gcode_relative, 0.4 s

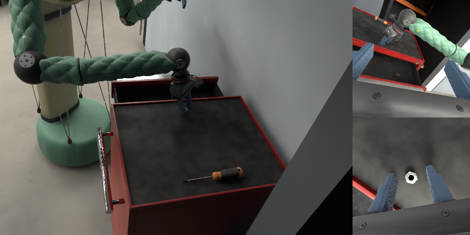R 883 -254 975, 33 2 -94, 5 -100 0, 45. L 578 89 1214, 53 -84 -7, -81 -53 26, 110. Camera 1215 -1139 1768, -28 69 -67, 86 49 14

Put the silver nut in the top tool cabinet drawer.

T1 G91 G1 X-0.1 Y0.5 Z-0.1 A-0.3 B-0.3 C0.5 S5.5
